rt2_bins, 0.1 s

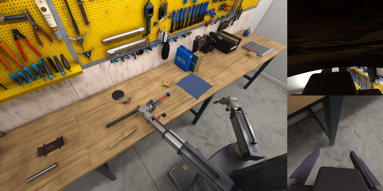R 457 -511 784, 37 -31 -88, -64 -77 1, 80. L 748 73 921, 19 -93 -30, 98 20 0, 13. Camera 189 589 1930, 54 -33 -78, -54 -84 -1

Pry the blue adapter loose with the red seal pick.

0 128 128 128 128 128 128 1 125 127 128 128 128 129 252
